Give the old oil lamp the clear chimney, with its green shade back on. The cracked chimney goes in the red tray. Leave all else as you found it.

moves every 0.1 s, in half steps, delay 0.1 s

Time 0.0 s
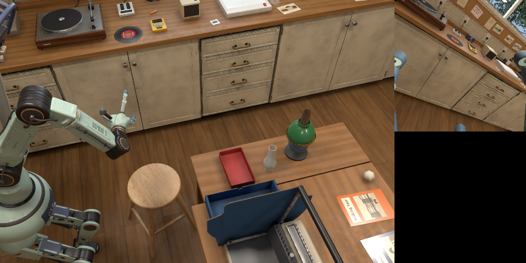C549 R408779535489510599599491512142t500418647i571541647m429541647e362706464

hold
R500494500
R500482500e500482500
R500466500e500466500
R500454500e497456500
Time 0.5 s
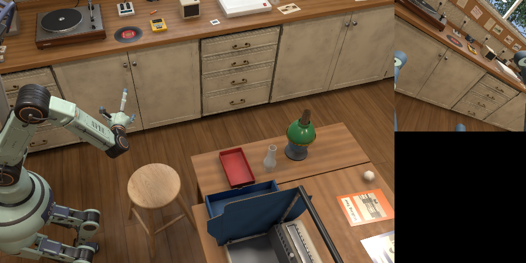C549 R408776535489510599599491512142t500418647i571541647m429541647e361704463

R500448500e493454499
R500448500e494454500
R501458501e500458500
R503460500e501460501
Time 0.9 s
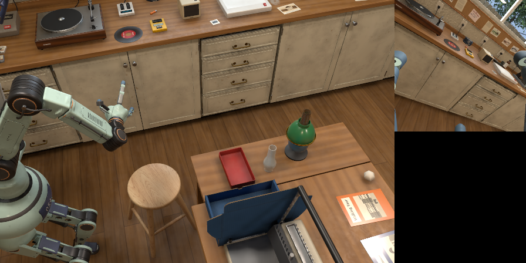C549 R408765535489510599599491512142t500418647i571541647m429541647e360694463

R500460500e501460501
R499468499e507462501
R500482500e511472502
hold
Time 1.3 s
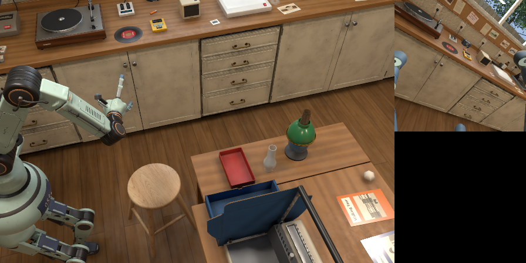C549 R408758535489510599599491512142t500418647i571541647m429541647e361685464

R499502501
hold
hold
R504500496499500501500t500501500i499500500m501500500
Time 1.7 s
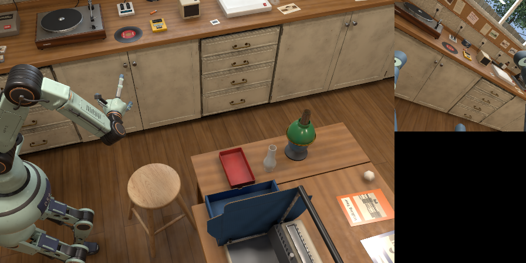C549 R408758535489510599599491512142t500418647i571541647m429541647e362684464

R510504477492504512500t500512500i490494500m510494500
R515510454481508523500
R522516428473514535500t500510499i491495499m509495499
R529520412468518544500t500507499i491495499m509495499
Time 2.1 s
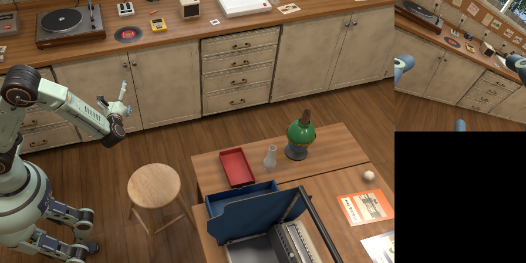C549 R410760528492517598600504508125t500429647i561535647m439535647e360683462

R528522404465524547500t500506500i490495500m510495500
R527522400464528546500t500505500i490494500m510494500
R522520396467532543500t500506500i495497500m505497500
R521516397468534541500t500507500i497498500m503498500
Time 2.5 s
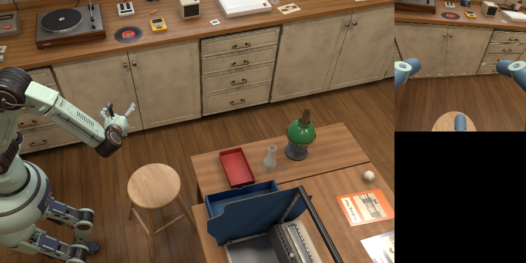C549 R417765507500540592592536484103t500437647i550529647m450529647e356680456

R518514397469538540500t500499500i496497500m504497500
R514512396471540538500t500509501i482489499m518489499
R509510395472540534500t500503500i499500500m501500500
R508508393473544532500t500503500i505503500m495503500
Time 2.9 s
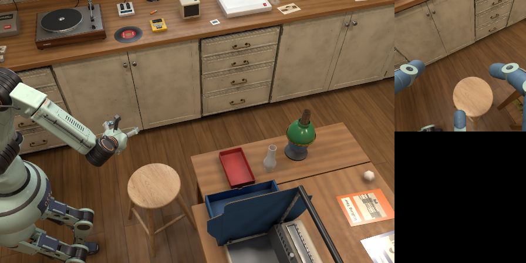C549 R420769484510560580569553451083t500444647i540523646m460523646e350677452

R505504394474546531500
R501502395477546528500
R498498393477548525500
R494496394478548524500
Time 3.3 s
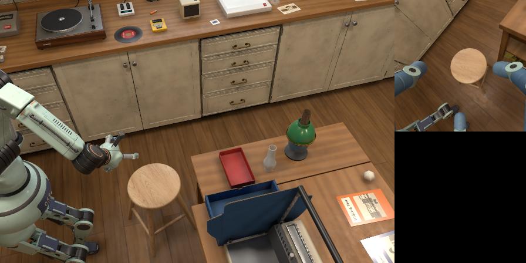C549 R421770460520575563535555424095t500444647i548528647m452528647e344675450

R491494394480550522500
R488490394480550519500
R485488397481550518500
R481484396481552515500
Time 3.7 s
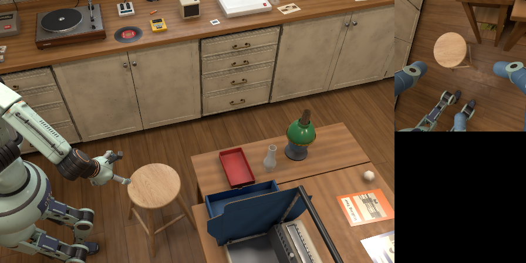C549 R419769437527586543496545411095t500444647i548528647m452528647e338673449

R477482398482554514500
R474478398482554511500
R471474401483554509500
R469472404483552506500
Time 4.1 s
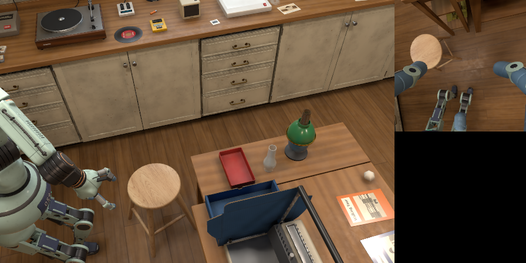C549 R414765414531593520457533416095t500444647i548528647m452528647e333671450

R463468404483554504500
R460466407485554502500
R459464408483552501500
R458462413484550499500
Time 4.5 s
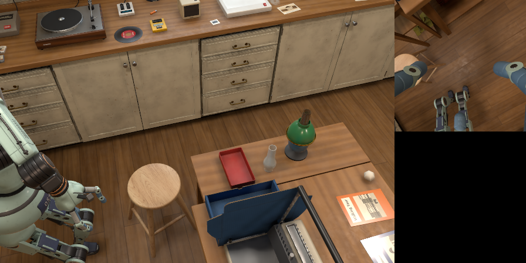C549 R406758392533595497426524437095t500444647i548528647m452528647e329670453

R457460420484548496500
R457462428484546496500
R462468444487536496500
R473476459491526498500
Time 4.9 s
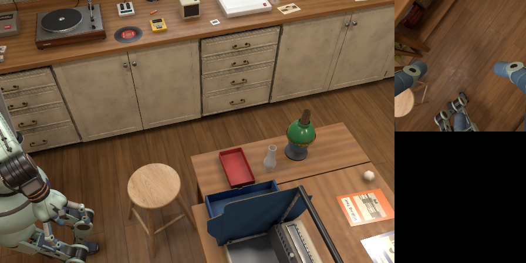C549 R396749375530592476409521464095t500444647i548528647m452528647e326669455

R485488478496514499500
R497496494497504500500
hold
hold
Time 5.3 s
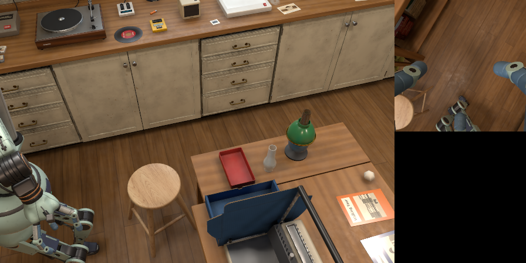C549 R393747371529591471406521471095t500444647i548528647m452528647e325669456

hold
B500502504
B501505510
B502509518
B502513525
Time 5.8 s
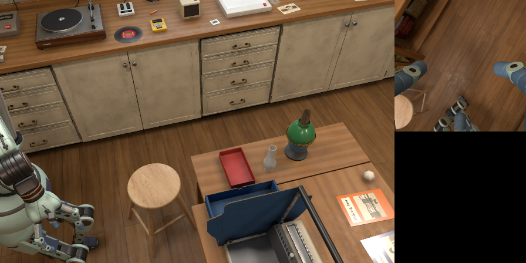C549 R395747373529591471407521470095t500444647i548528647m452528647e325669457

B503517533
B503520539
B503523545
B504526551
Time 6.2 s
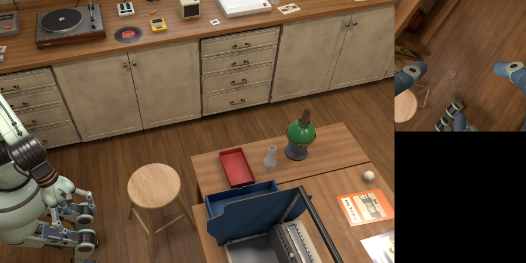C549 R403747388532591474410520461095t500444647i548528647m452528647e326669465

B504529556
B504531561
B504533566
B505535570
